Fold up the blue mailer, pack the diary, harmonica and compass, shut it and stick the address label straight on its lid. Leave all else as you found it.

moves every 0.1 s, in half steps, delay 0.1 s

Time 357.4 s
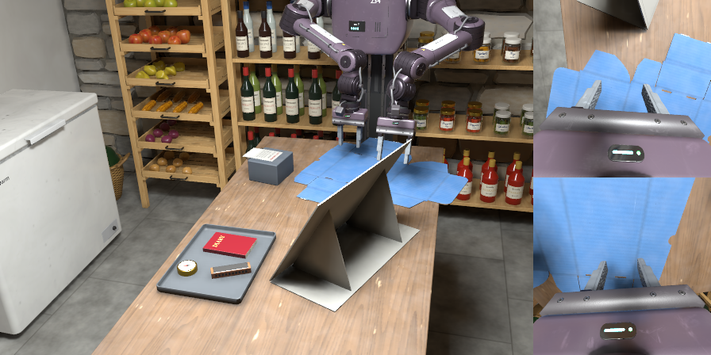C527 R560702697500600501409500541044e519601752 L583692638484592465409500541063e654611706

R498550501500500500463 L463532455486500504460
R498550501 L467536457489500505460
R498542501 L472540461489500505473
R499530503 L476548470491500504500
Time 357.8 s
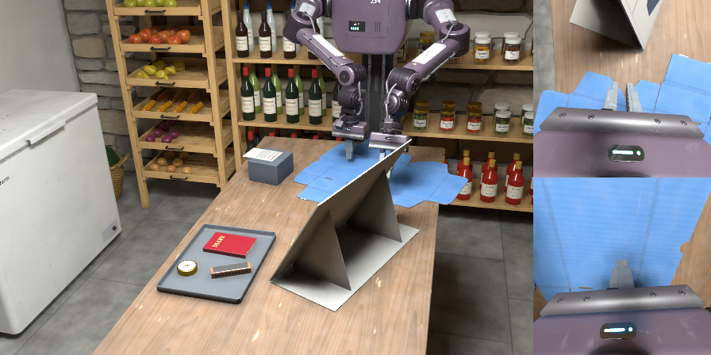C527 R559713697500600501409500541000e521608751 L576700627481589458409500541005e644615706

R501516504 L485556484
L493556497497500502500
L498536501
hold
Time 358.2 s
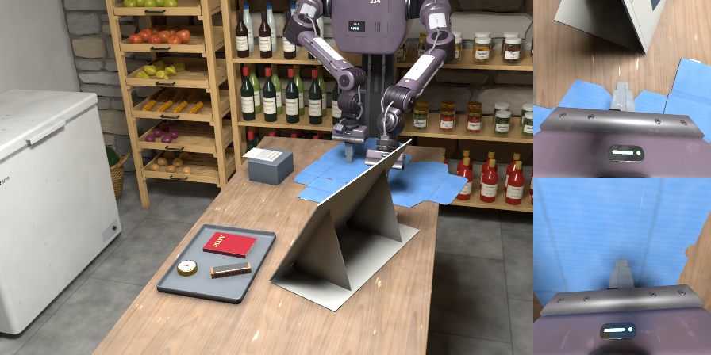C527 R559716697500600500409500541000e523611751 L573711624480587455409500541000e634622708

hold
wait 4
L499496506
hold
hold
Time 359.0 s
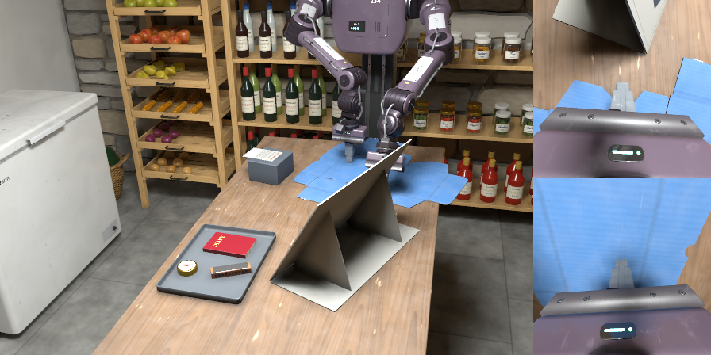C527 R559716697500600500409500541000e523611751 L573712624480587454409500541000e633623709

hold
R498504504 L501510504
R498502504 L501522504
L501516504
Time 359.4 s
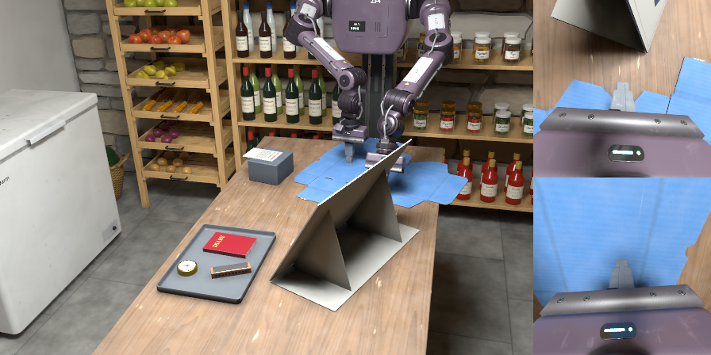C527 R559716697500600500409500541000e523611751 L573714624480587454409500541000e633623709

L504502507
L536498515502500499500
L566498524505500497500
L581498528509500496500
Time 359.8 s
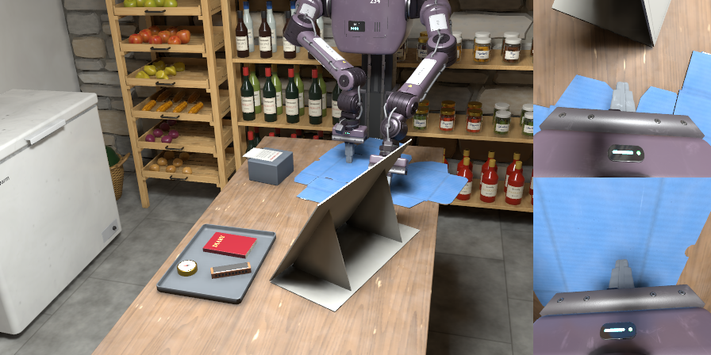C527 R559715697500600500409500541000e523611751 L578715625480587455409500541000e636624709

L581500533511500495500
L576500539511500495500
L573500546511500495500
L572502548513500494500
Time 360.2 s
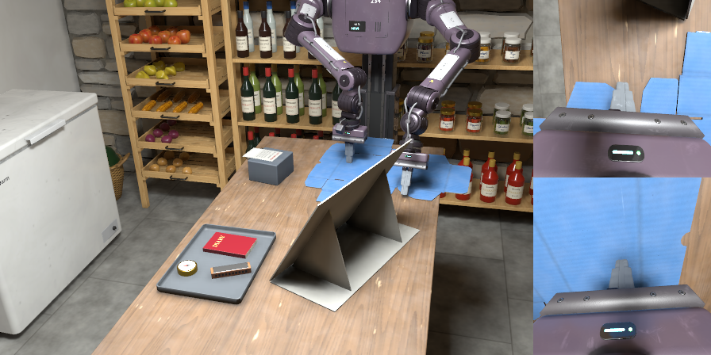C527 R559716697500600500409500541000e523611751 L595715632483591462409500541000e653622708

L569504551513500494500
L565504555511500495500
L564504561510500493500
L559504564512500492500
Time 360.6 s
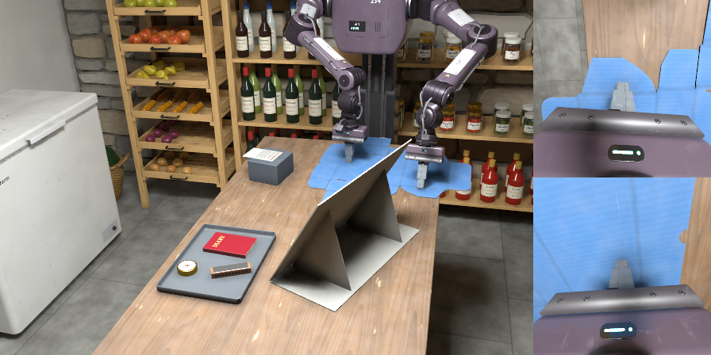C527 R559716697500600500409500541000e523611751 L609715643486594469409500541000e668619711

L554504568513500494500
R499502503 L552504571513500494500
L547504575513500494500
L540504576513500494500
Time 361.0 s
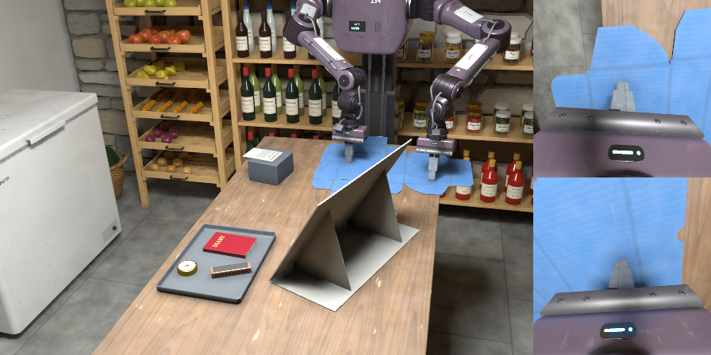C527 R559716697500600500409500541000e523611751 L621715657490597477409500541000e680617716

L537504579511500495500
L532504582511500495500
L526504583509500496500
L519504583509500496500
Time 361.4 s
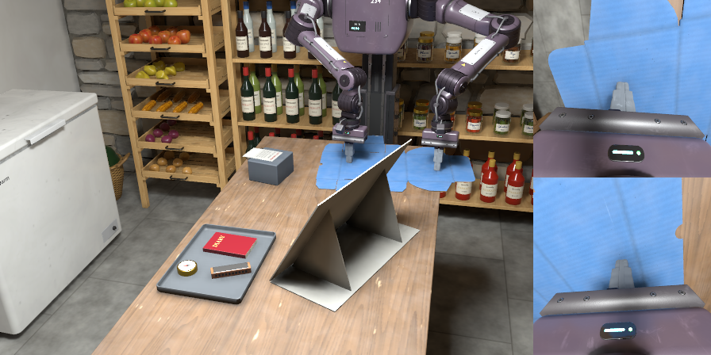C527 R560716697500600500409500541000e523611751 L629715674493599484408500540000e689615721

L515504586509500496500
L511504586509502496500
L506504587508502497500e515490512
L499504587508500497500e509492506
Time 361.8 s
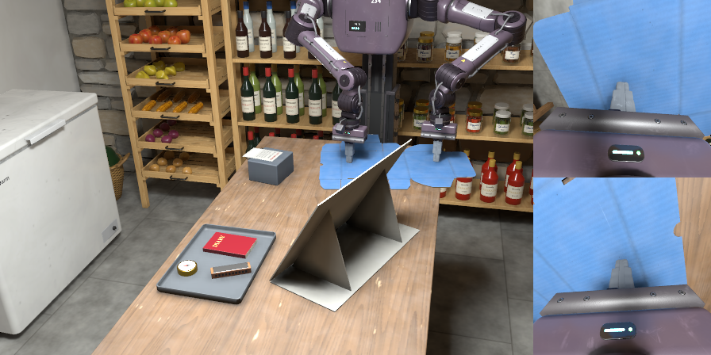C527 R559716697500600500409500541000e523611751 L633715692496599490409500541000e695614727

L495504587508500497500e504504507
L489504586508500497500
L485504586508500497500
L478504584508500497500
